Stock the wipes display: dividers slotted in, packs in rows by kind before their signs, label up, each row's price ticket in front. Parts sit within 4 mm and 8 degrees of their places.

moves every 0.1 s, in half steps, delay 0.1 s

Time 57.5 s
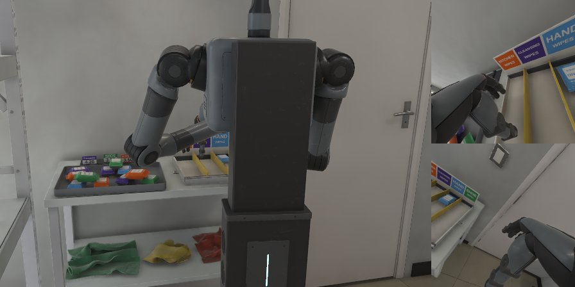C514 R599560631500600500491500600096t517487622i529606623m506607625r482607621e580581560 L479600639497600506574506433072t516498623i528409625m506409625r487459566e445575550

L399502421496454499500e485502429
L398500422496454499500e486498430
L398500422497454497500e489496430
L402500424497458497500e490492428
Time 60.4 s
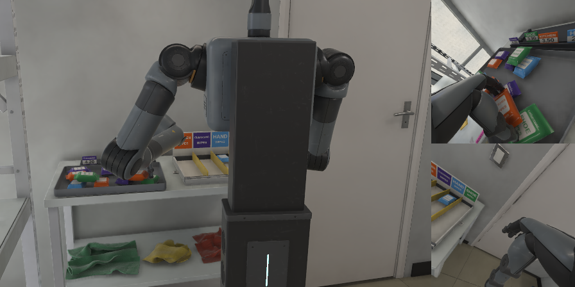C514 R599560631500600500491500600096t517487622i529606623m506607625r482607621e580581559 L432612602503600502599497487084t516504623i528403625m506403625r487459566e439571509

L500502500t500494500i499506500m500506500
L500504500t500488500i499512500m500511500
Lt500488500i499512500m500512500
Lt500496500i500502500m500502500
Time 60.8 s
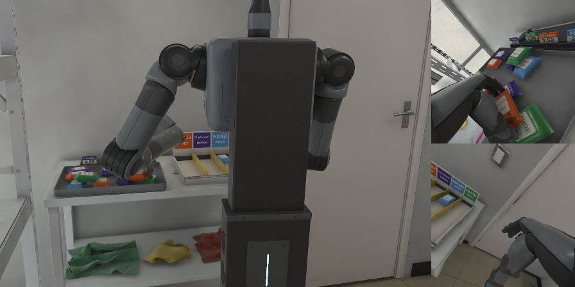C514 R599560631500600500491500600096t517487622i529606623m506607625r482607621e580581559 L432612603503600502599497487074t516498624i528408625m506408625r487459566e439571509

Lt500498500i500502500m500501500
Lm500501500
Lt501494500i500505500m500504500r500500499
L500500500r500500497
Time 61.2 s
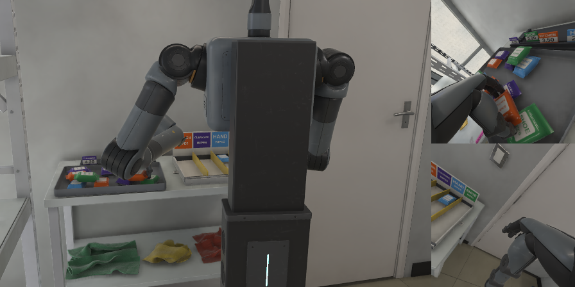C514 R599560631500600500491500600096t517487622i529606623m506607625r482607621e580581559 L432613602503600502599497487066t516494623i527413625m506411625r487459566e439571509

L500486500m500504500
L502468504t500495500i500504500m500504500r500500497
L508452515500504500500t500495500r500500497
L521448531502512501500t500495500i500504500m500503500
